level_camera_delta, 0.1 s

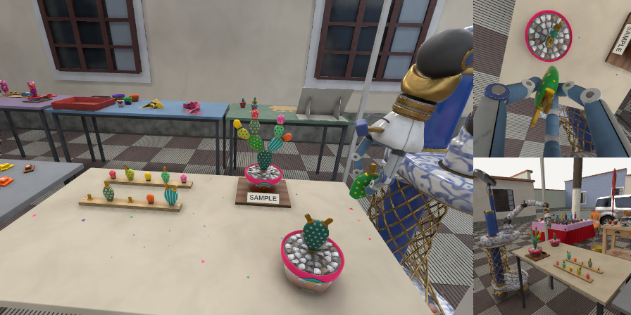R 280 242 424, -20 98 8, 24 -4 97, 10, tips 0 -25 146, 6 5 144, -6 3 144. Base. Camera 506, 1 41 91, 100 -2 0

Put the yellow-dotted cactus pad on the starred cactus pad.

R481523489501501505499t500531482i492481490m513479485 B500500500
